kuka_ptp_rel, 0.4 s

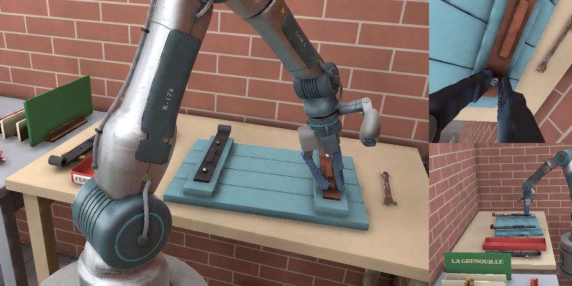R joints 36 15 116 -21 37 150, 412 -343 63, 5 -31 -95, 16 -94 31, 16. Torso joints 29. Base. Camera -460 -280 518, 88 23 -41, 27 -96 4

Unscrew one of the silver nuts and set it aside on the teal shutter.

PTP_REL {A1 -0.07, A2 0.73, A3 0.53, A4 -0.47, A5 -1.11, A6 1.06}
GRIP(10.3)
